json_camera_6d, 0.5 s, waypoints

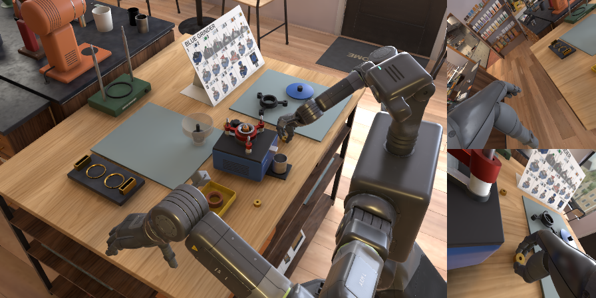R 241 -42 1695, 3 73 68, -47 -59 66, 16, tips 16 33 123, 24 63 125, 7 65 125, -10 41 57, -21 41 52. L -151 204 865, 2 73 68, 90 29 -34, 96, tips 15 12 123, 21 -106 124, 4 -106 125, -13 -107 122, -28 -104 102. Base. Camera 1142, -2 -73 -68
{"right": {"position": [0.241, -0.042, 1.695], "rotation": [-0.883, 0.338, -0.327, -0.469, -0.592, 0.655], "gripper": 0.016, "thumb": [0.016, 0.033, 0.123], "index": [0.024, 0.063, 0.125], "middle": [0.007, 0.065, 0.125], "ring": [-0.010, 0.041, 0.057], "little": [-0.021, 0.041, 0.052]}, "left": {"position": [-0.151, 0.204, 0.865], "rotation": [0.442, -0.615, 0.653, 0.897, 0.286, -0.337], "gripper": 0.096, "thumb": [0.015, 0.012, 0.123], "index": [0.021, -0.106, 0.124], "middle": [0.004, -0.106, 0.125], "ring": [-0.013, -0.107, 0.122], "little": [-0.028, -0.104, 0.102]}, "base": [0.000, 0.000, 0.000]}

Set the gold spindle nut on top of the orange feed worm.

{"right": {"position": [0.214, -0.082, 1.657], "rotation": [-0.517, 0.591, -0.620, -0.856, -0.332, 0.397], "gripper": 0.001, "thumb": [0.017, 0.046, 0.119], "index": [0.023, 0.057, 0.123], "middle": [0.006, 0.057, 0.122], "ring": [-0.010, 0.043, 0.055], "little": [-0.022, 0.042, 0.050]}, "left": {"position": [-0.151, 0.204, 0.865], "rotation": [0.442, -0.616, 0.652, 0.897, 0.286, -0.337], "gripper": 0.096, "thumb": [0.015, 0.012, 0.123], "index": [0.021, -0.106, 0.124], "middle": [0.004, -0.106, 0.125], "ring": [-0.013, -0.107, 0.122], "little": [-0.028, -0.104, 0.102]}, "base": [0.000, 0.000, 0.000]}
